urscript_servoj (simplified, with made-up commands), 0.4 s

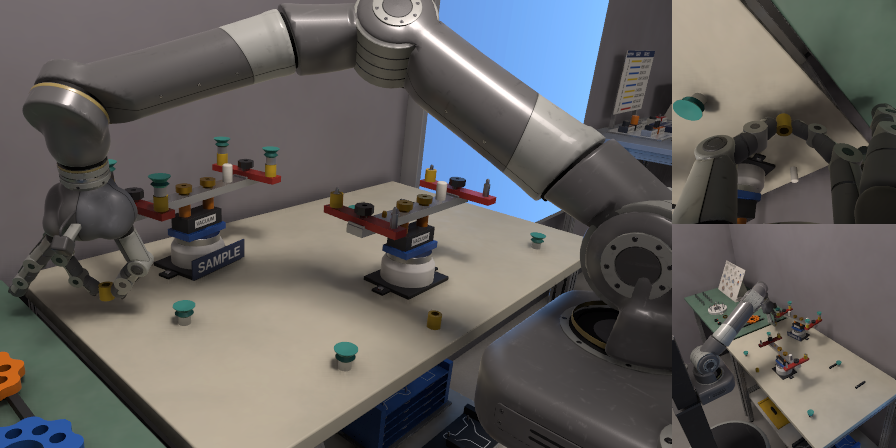R joints -4 56 55 74 -87 89 -4, 663 332 49, 20 -15 -97, 73 68 5, 14, tips 0 -20 175, 30 111 168, 0 18 177, -30 111 167. Torso joints 681. Base. Camera -74 634 428, 64 -68 -34, -71 -70 6
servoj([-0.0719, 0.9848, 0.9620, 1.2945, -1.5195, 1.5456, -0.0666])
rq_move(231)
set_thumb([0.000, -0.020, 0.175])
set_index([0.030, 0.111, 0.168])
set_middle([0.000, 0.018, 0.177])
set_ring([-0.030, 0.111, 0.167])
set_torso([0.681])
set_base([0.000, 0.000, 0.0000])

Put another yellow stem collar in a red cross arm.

servoj([-0.0852, 0.8689, 0.9935, 1.2609, -1.4797, 1.6823, -0.1571])
rq_move(255)
set_thumb([0.000, -0.009, 0.171])
set_index([0.030, 0.100, 0.174])
set_middle([0.000, 0.003, 0.171])
set_ring([-0.030, 0.099, 0.175])
set_base([0.000, 0.000, 0.0002])
